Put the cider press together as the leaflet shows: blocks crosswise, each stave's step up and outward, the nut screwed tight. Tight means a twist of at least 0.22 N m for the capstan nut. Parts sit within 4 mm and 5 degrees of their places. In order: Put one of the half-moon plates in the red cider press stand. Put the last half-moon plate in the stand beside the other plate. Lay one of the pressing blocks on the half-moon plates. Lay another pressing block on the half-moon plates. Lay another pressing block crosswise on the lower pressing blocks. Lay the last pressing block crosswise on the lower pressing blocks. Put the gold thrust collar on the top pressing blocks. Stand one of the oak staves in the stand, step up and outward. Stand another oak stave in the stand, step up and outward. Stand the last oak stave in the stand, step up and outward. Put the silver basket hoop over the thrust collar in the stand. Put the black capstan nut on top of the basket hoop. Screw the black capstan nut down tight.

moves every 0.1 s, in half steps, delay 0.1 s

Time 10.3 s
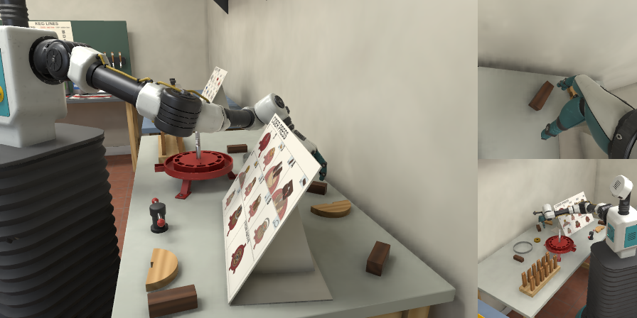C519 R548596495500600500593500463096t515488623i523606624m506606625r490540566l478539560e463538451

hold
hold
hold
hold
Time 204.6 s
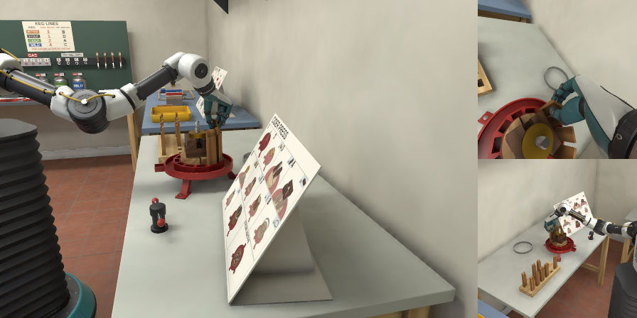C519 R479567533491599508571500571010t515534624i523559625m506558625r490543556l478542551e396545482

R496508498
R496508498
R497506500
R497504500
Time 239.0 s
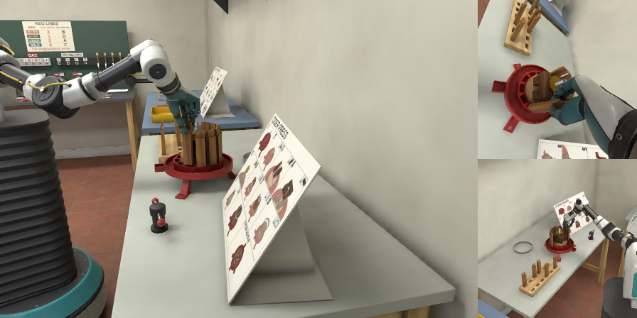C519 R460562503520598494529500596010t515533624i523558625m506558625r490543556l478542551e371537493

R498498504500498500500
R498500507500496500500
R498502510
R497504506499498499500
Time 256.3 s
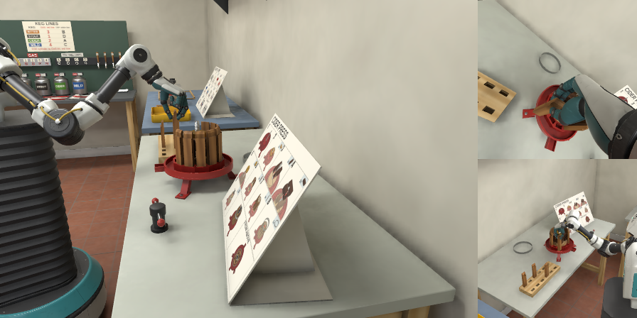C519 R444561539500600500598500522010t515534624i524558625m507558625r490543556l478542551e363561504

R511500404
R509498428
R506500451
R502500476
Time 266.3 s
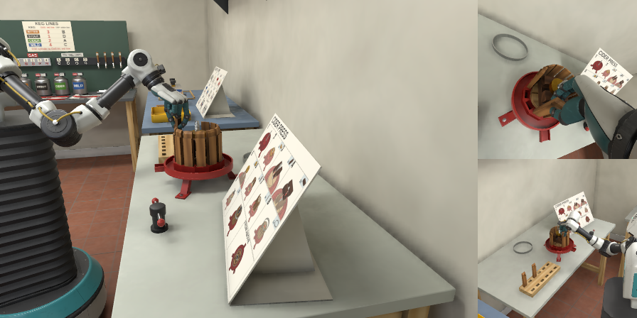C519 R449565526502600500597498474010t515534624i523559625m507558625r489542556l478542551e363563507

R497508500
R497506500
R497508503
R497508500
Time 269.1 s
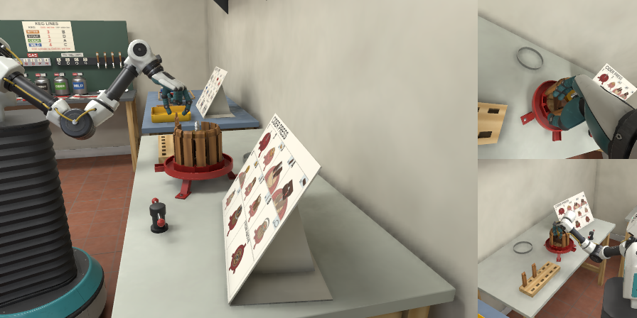C519 R445558550502600500599498487039t515519624i524574625m506574626r490539564l479539558e365566535

R476518608501482501500l500500501
R477516607501482501500
R477516607500482500500
R477518607500484500500
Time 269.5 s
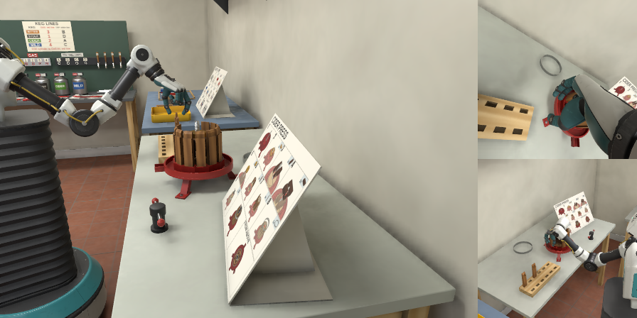C519 R441562569501600500600499498040t515519624i524574625m506574626r490540566l478539559e361568550

R476520605499484501500
R476518608500482500500
R476520608500482500500
R478522601500484500500
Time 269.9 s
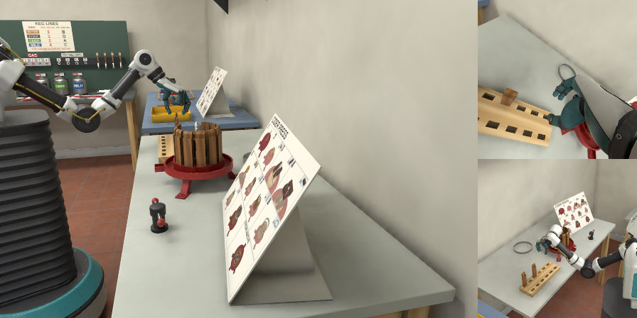C519 R436567594501600500599499512040t515519624i524574625m506574626r490540566l478539559e352566570

R479522589500486500500
R484520567501488501500
R489516544
R494508520501496499500
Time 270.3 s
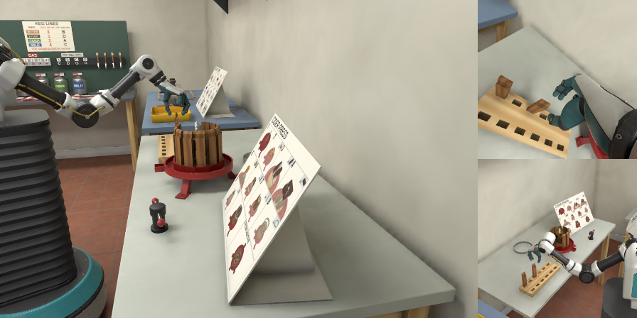C519 R432572610500600499598501522040t515519624i524574625m506574626r490540566l478539559e347565577

R496500507
hold
hold
R497518500t500506501i500494500m500493500
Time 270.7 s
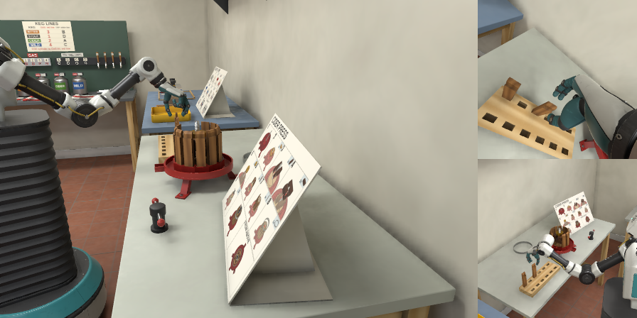C519 R432573612500600500597500523040t515519624i524574625m506574626r490540566l478539559e346565578

R497538500t500512501i500488500m500487500
R499546499t500512500i500487500m500487500
R500536500t500512500m500494500
R497520500t500506499i500494499m500495499
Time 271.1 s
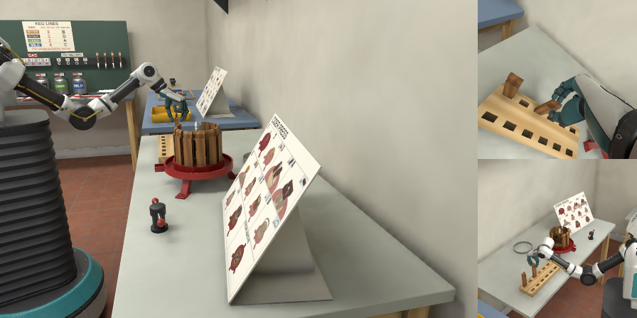C519 R432580612500600500597500523016t515531625i524562626m506561626r490540566l478539559e344568576

R496506501500500500500t500504500i500497500
Rt501503498i499497499
Rt501509497i499496499m500496498r500500498l501501498
Rt502513495i499494497m500494497r500500497l501501497
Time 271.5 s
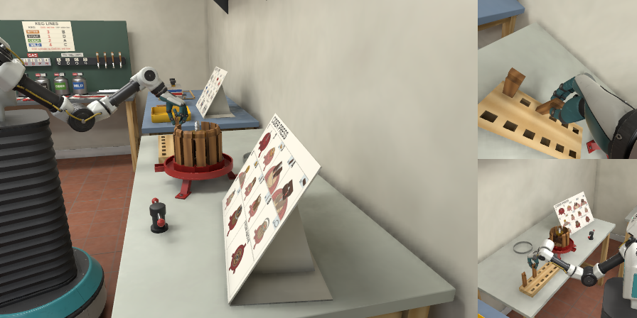C519 R432582612500600500597500523011t515533625i524559625m506559626r490540566l478539559e344569576

Ri499494498
Ri499493498r500500497l501500498
Rm499494498r500500497l501501498
Rl500500498
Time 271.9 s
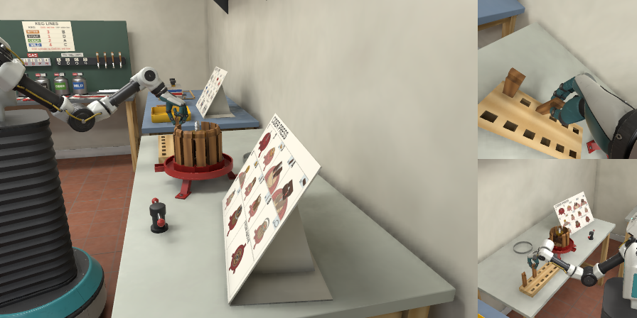C519 R432582612500600500597500523010t515534624i524559625m507559625r490540561l479540556e344569576

R497492500r500500497l500500498
R497476500
R499454499i499494498r500501497l500501498
R499434496500504500500
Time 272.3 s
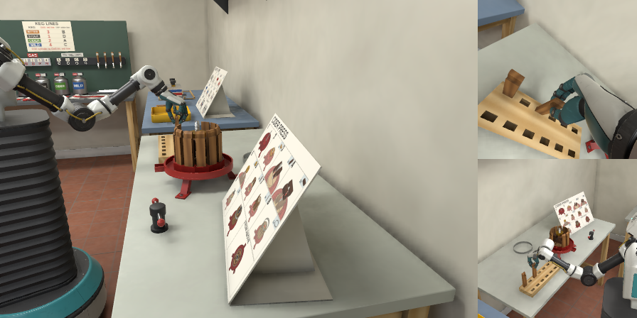C519 R432580612500600500597500523010t515534624i524558625m506559625r490540559l479540554e344568576

R502426484500508500500
R510430458500516500500r500501499l500501498
R516442430500526500500
R521462409499534501500
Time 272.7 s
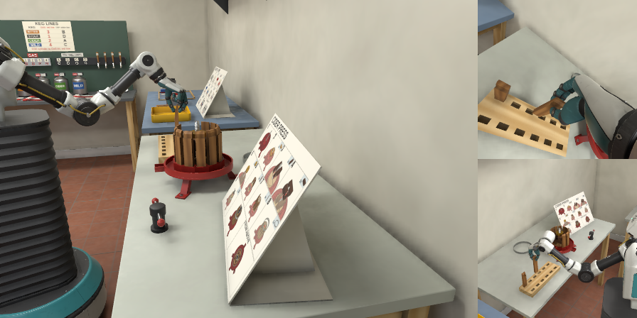C519 R434565604500600500599500512010t515534624i524558625m506559625r490542557l478541551e351563575

R524476400499538501500t501512497r500501499
R525488396500540500500
R525492396500542500500
R525494396499542499500
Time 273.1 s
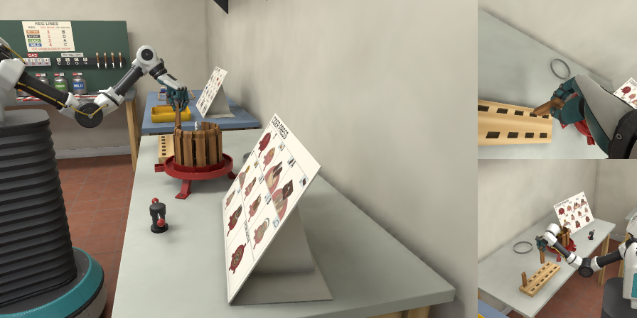C519 R440563583500600501599500483010t515534624i524558625m506559625r490542556l478542551e358564565

R524494397497540500500
R524496397499540501500
R525494396500540500500
R524494397499540499500
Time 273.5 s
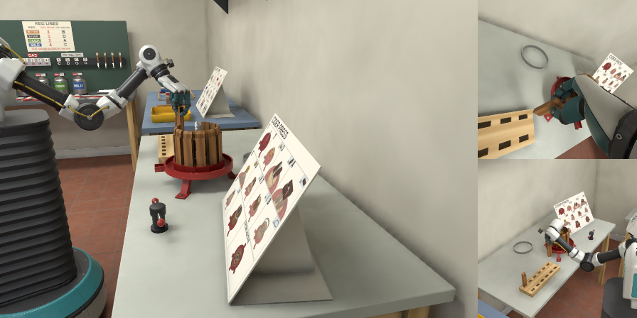C519 R446562561500600500590501456010t515534624i524558625m506559625r490542556l478542551e364563552

R524494397499540499500
R524496400500538500500
R521494409500536500500
R515496431499528499500
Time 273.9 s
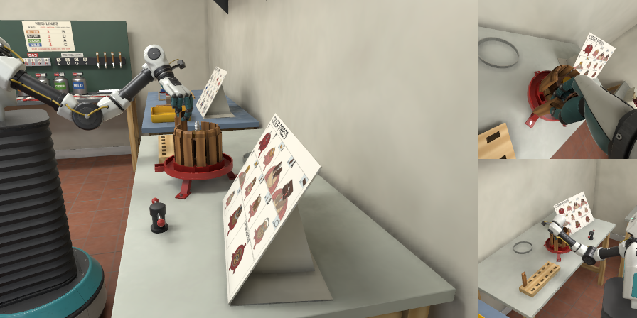C519 R451562540500600501574501433010t515534624i524558625m506559625r490542556l478542551e369560540

R508496454499518499500
R503498477500508500500
R500496492500504500500
hold
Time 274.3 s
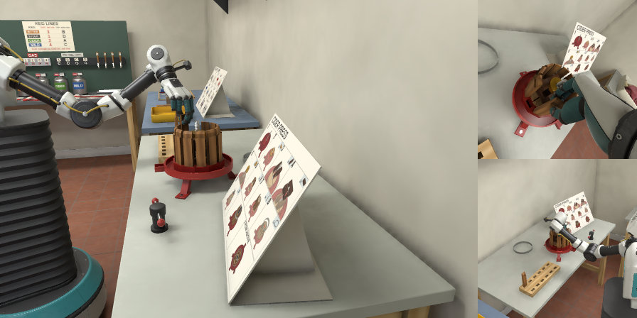C519 R453562534500600501568501427010t515534624i524558625m506559625r490542556l478542551e371558537

hold
hold
R499498499
R503500494
R503502494
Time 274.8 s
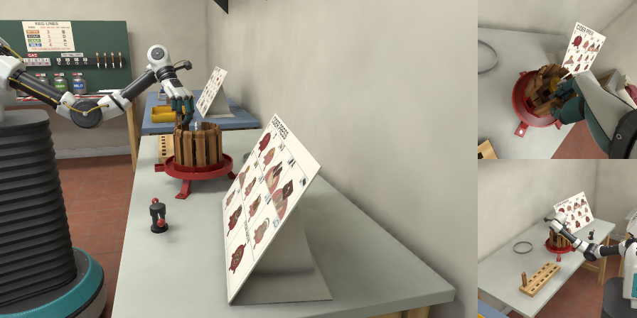C519 R453563534500600500568500427010t515534624i524558625m506559625r490542556l478542551e371558537

R500504497499500499500
R496508501
R494508503
R496508501
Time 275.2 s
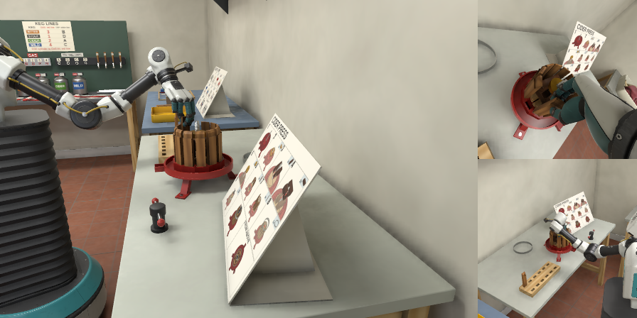C519 R454565533500600500568500427010t515534624i524558625m506559625r490542556l478542551e370559536

R496508501
R496508501499500499500
R497506503
R497506503
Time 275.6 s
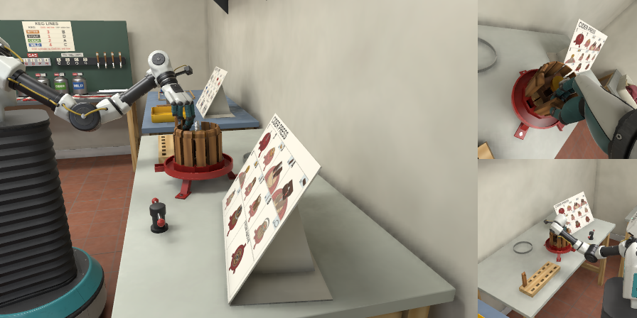C519 R453567533501600499568499427010t515534624i524558625m506559625r490542556l478542551e369561536

R496508501
R496508501
R497508500499500499500
hold
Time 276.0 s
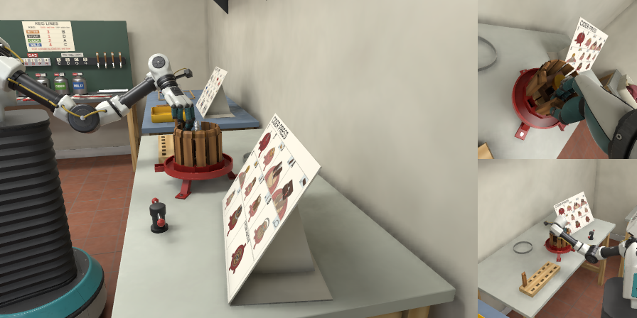C519 R453569533501600499568499427010t515534624i524558625m506559625r490542556l478542551e368562536

R496500501
R497496500
hold
hold
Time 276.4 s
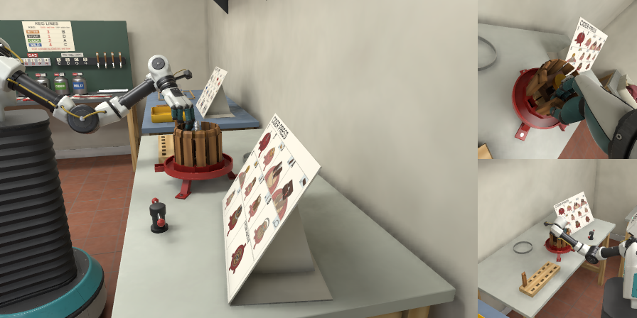C519 R453570533501600499568498427010t515534624i524558625m506559625r490542556l478542551e368562536

hold
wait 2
R497494503t500507498i499496499m500497499
R497488503t500501500i500499500m500499500
R497474503t500498500i500502500m500502500
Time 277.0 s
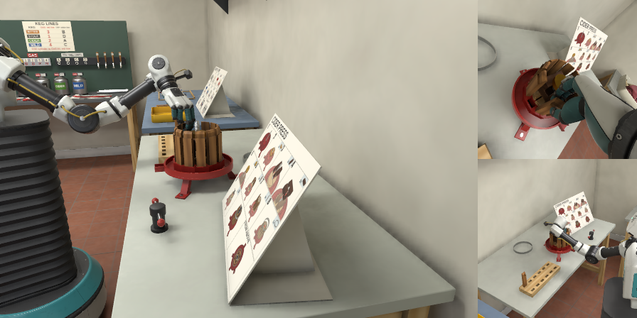C519 R453569534501600499568498427011t515533624i524559626m506559626r490542556l478542551e368562536

R497458500t500496500i500504500m500504500
R497444503t500491500i500510500m500510500r500499502l500499501
R494438511500496500500t500487500i500514500m500514500r500499504l500499503
R486448538501488499500t501490500i500511500m500510500l501498506
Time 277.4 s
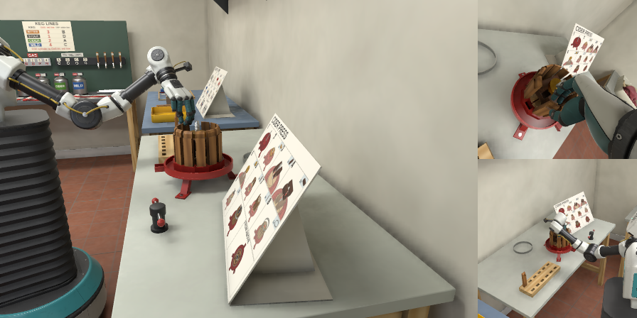C519 R454561534501600499568498427024t514527625i524566626m506566626r490542557l478541551e370559537

R480464566501480499500r500499506
R472486593503474500500t500499500l500500502
R469500607504470499500r500499505l500500502
R467510611504468499500r500500502
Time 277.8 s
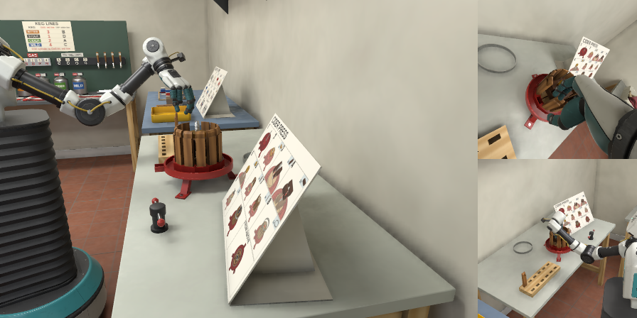C519 R449556552502600501580499440039t515520625i524574626m506574626r490540564l478540556e368559549

R469512610503468497500r500500502
R469514610504468499500l500500502
R467514611504468499500
R467514611504468499500
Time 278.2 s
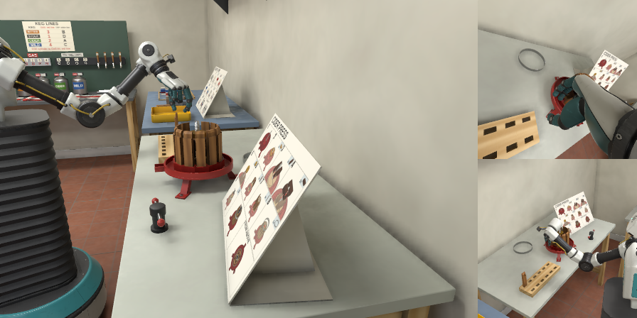C519 R443560574503600504592499460039t515520625i524574626m506574626r490540566l478539559e361562562

R467514611504468499500l501500501
R467514611504468499500
R469516612506466500500
R469516612506466500500
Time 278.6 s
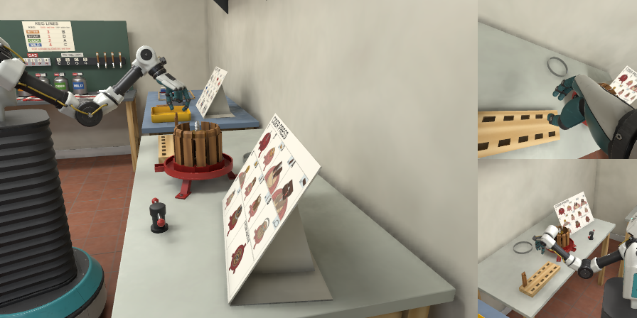C519 R436563598502600507598499483039t515520625i524574626m506574626r490540566l479539560e352563574

R470514611506468500500
R469516612503468500500
R469516610503468500500
R470518605506470500500
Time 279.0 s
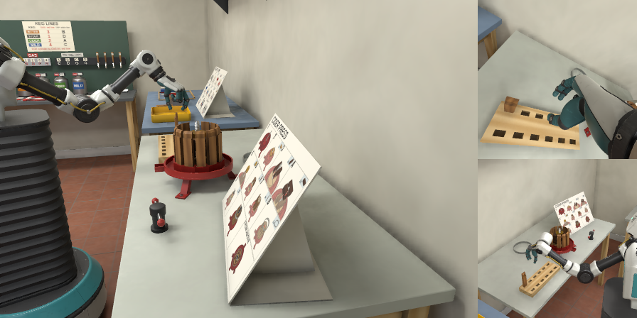C519 R431567621499600509600500506039t515520625i524574626m506574626r490540566l479539560e345560584

R472518595506472500500
R478520573503478500500
R485516548503486500500
R492510521
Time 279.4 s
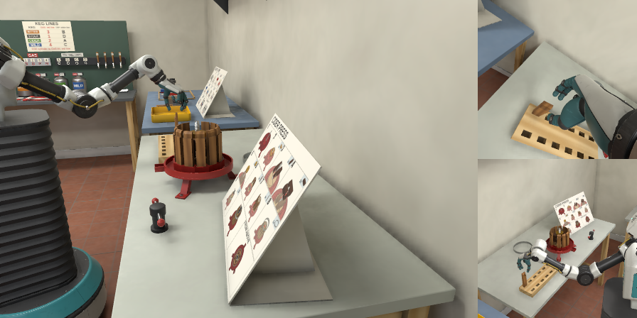C519 R426572636497599511598500522039t515520625i524574626m506574626r490540566l479539560e342558588

hold
hold
hold
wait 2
R497518500500498500500t500513500i500487500m500487500
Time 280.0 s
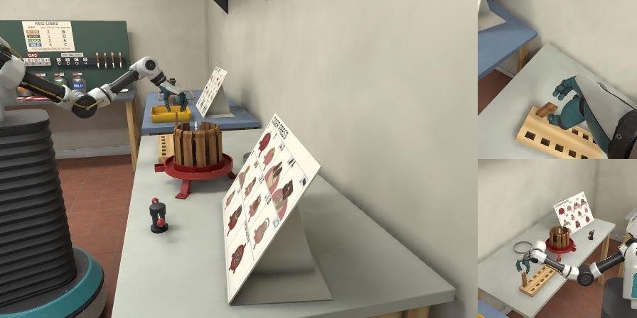C519 R426573637497599512598500522039t515520625i524574626m506574626r490540566l479539560e342558588

R497538500
R497546500t500513499i499486499m500487499
R497536500t501503499i499497499m500498499
R497522500499500499500t501507498i499496499m500497498r500500498l500500498
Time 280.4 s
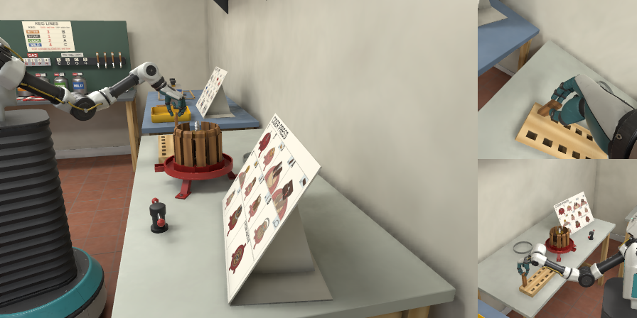C519 R426580637497599512597500523012t515533624i524560625m506560625r490540566l479539560e340561587

Rt500501500i500499500m500498500r499500500l500499500
Rt500505499i500496499m500496499r500500499l500500499
Rt500509497i499494498m500494498r500500497l500500497
Rt501512496l501500497
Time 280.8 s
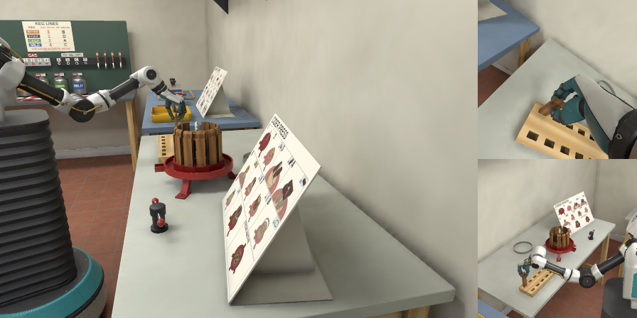C519 R426582637497599511597500523011t515533624i524559625m506559625r490540565l479539559e340562587

Ri499494499m500494498r500500497l501500497
Rr500500497l501501498
R497494500i499494498l500500498
R497478500r500500497l500500498
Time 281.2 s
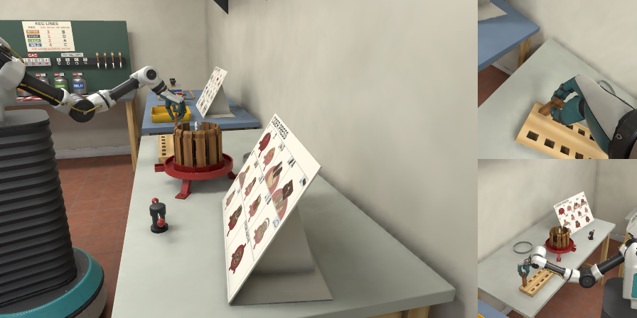C519 R426582637497599511597500523010t515534624i523559625m507559625r490540561l479540555e340562587

R499458499
R499438496501502499500r500501497l500501498
R502432487500506500500
R509438466500516500500
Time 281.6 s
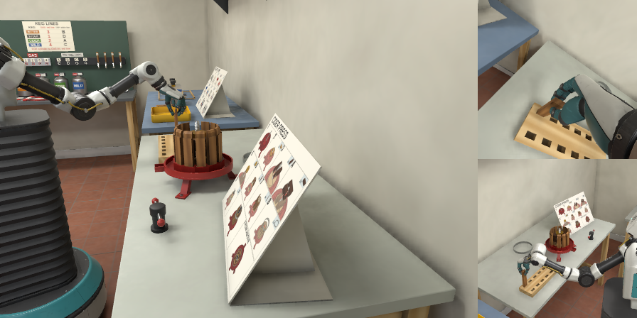C519 R426574636498599512598500522010t515534624i523558625m507559625r491540558l479540553e342558588

R519448441500528500500r499501499l500501499
R523466423500534500500
R526476417500538500500
R528486416499540501500r500502499l500501499
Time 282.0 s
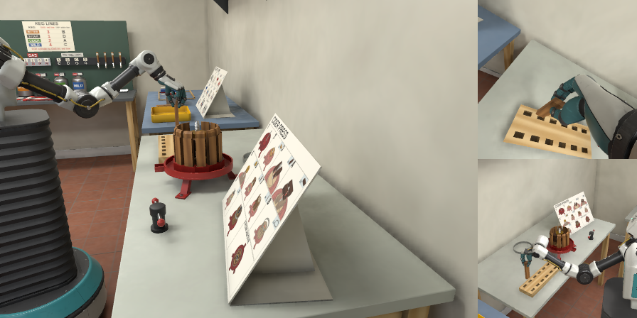C519 R430565626500599512600500506010t515534624i523558625m507559625r490541557l478541551e345558586

R528490416499540501500
R526492414500540500500
R526494414499538499500
R526494417499538499500
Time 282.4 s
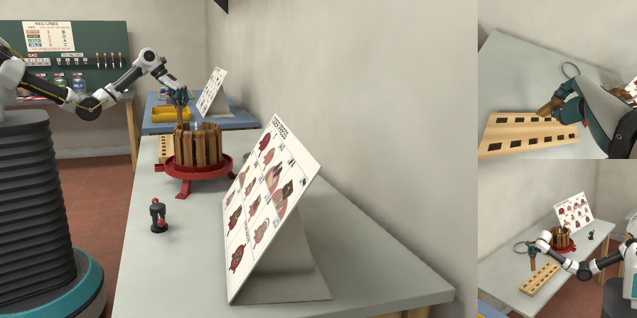C519 R437564606503599512597500474010t515534624i523558625m507559625r490543556l478542551e352560578

R526494417500538500500
R526492417500540500500
R525492416499540501500
R526492417499540501500
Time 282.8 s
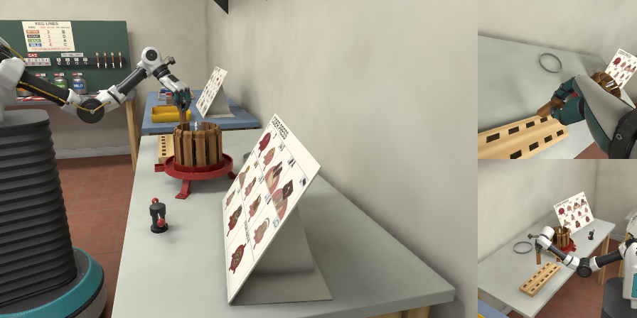C519 R443563589506599511586500449010t515534624i523558625m507559625r490543556l478542551e358560570

R528492416499538499500
R526494417499538499500
R526494414500540500500
R526492417500540500500
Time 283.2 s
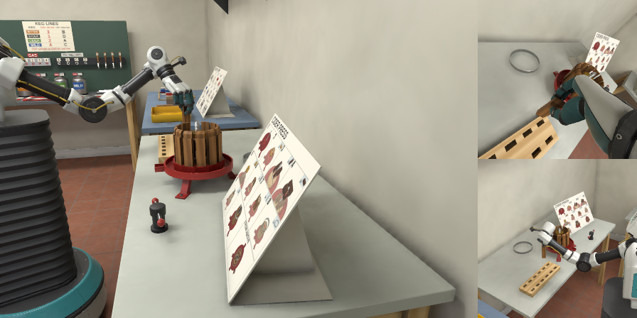C519 R450563571509599508568500427010t515534624i523558625m507559625r490543556l478542551e365557562

R526492417500538500500
R526494417500538500500
R526494417499538499500
R525494421499536499500
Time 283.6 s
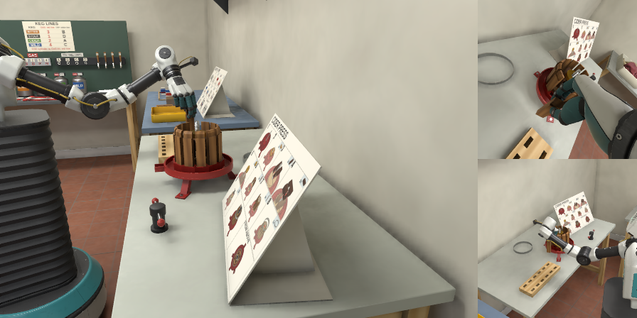C519 R456562554511599506545501411010t515534624i523558625m507559625r490543556l478542551e371551554

R520494428500534500500
R516496444500526500500t500510497m499494497
R509496463499518499500
R503496483
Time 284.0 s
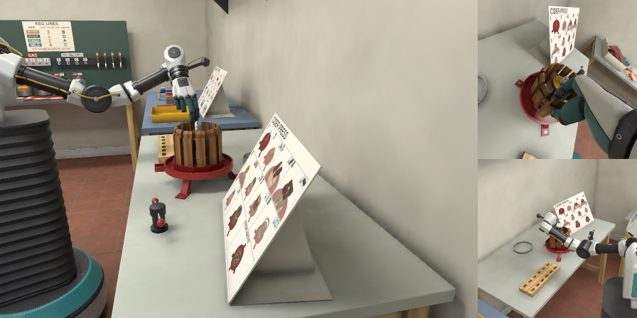C519 R461562540512599504525501403010t515534624i523558625m506558625r490543556l478542551e375546550

R500494494500504500500
hold
hold
hold
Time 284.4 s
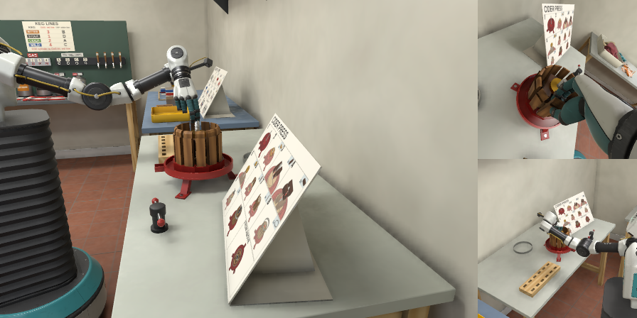C519 R461562539512599503522501403010t515534624i523558625m506558625r490543556l478542551e376544550

R497498497
R499500493
R499504493
R497506497
R496508501499500499500
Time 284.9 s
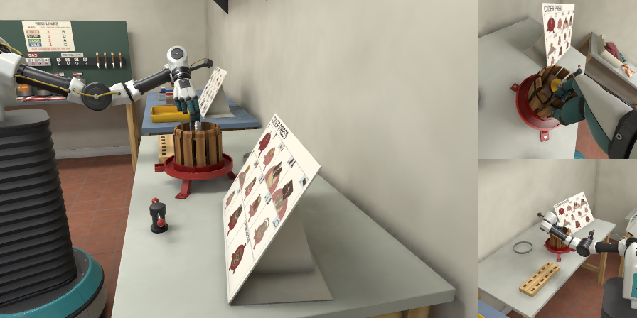C519 R462564537512599503522501403010t515534624i523558625m506558625r490543556l478542551e376545549

R496506501
R496506501
R497506500
R497508500
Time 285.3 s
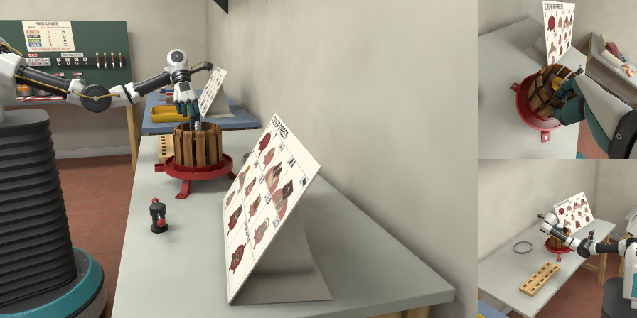C519 R462566538512599503522500403010t515534624i523558625m506558625r490543556l478542551e375547549

R496508501
R496508501
R496508501
R496508501
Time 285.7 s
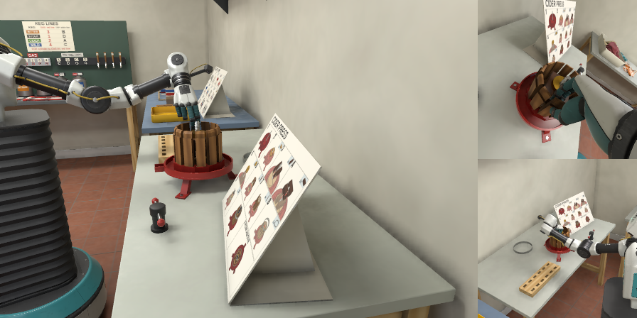C519 R462568538512599503522500403010t515534624i523558625m506558625r490543556l478542551e374548549

R496506501
R499502501
R497500500
R497496500
